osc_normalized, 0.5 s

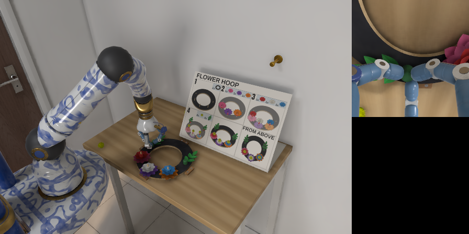R 441 -32 23, 0 0 -100, -88 47 1, 12, tips 0 -18 133, 12 3 131, -9 7 132. Base. Camera -163 -756 777, 61 57 -56, 64 -77 -8

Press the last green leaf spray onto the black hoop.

[0.001, 0.000, -0.008, 0.000, 0.000, 0.000, 0.79, 0.000, -0.122, 0.089, 0.156, 0.065, 0.125, -0.138, 0.092, 0.142, 0.000, 0.000, 0.000]
